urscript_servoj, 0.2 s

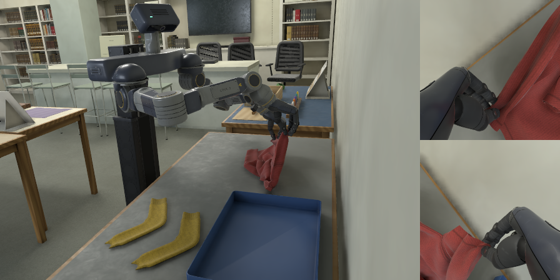R joints 24 92 -83 80 70 -56 29, 608 3 228, 13 8 -99, 83 54 15, 0, tips 15 39 124, 21 50 125, 7 50 126, -12 47 122, -28 49 109. L joints 79 58 -88 114 35 -73 41, 474 305 87, 3 1 -100, -99 -17 -3, 2, tips 15 -34 124, 21 -52 126, 2 -51 126, -13 -47 121, -27 -49 109. Torso joints 551. Base. Camera 918 -1126 599, -47 82 -32, 88 48 -5
servoj([0.4149, 1.6075, -1.4499, 1.4036, 1.2295, -0.9705, 0.5013]) # right
rq_move(255) # right
set_thumb([0.015, 0.039, 0.124]) # right
set_index([0.021, 0.050, 0.125]) # right
set_middle([0.007, 0.050, 0.126]) # right
set_ring([-0.012, 0.047, 0.122]) # right
set_little([-0.028, 0.049, 0.109]) # right
servoj([1.3702, 1.0176, -1.5442, 1.9822, 0.6178, -1.2815, 0.7228]) # left
rq_move(250) # left
set_thumb([0.015, -0.034, 0.124]) # left
set_index([0.021, -0.052, 0.126]) # left
set_middle([0.002, -0.051, 0.126]) # left
set_ring([-0.013, -0.047, 0.121]) # left
set_little([-0.027, -0.049, 0.109]) # left
set_torso([0.551])
set_base([0.000, 0.000, 0.0000])

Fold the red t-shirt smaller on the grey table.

servoj([0.4319, 1.6672, -1.4519, 1.4614, 1.1903, -1.0240, 0.6593]) # right
set_thumb([0.019, 0.070, 0.108]) # right
set_index([0.019, 0.032, 0.116]) # right
set_middle([0.005, 0.040, 0.121]) # right
servoj([1.3749, 1.0387, -1.5362, 1.9952, 0.6388, -1.2789, 0.7326]) # left
rq_move(255) # left
set_thumb([0.019, -0.070, 0.107]) # left
set_index([0.019, -0.031, 0.116]) # left
set_middle([0.005, -0.040, 0.120]) # left
set_torso([0.550])
set_base([0.000, 0.000, 0.0002])
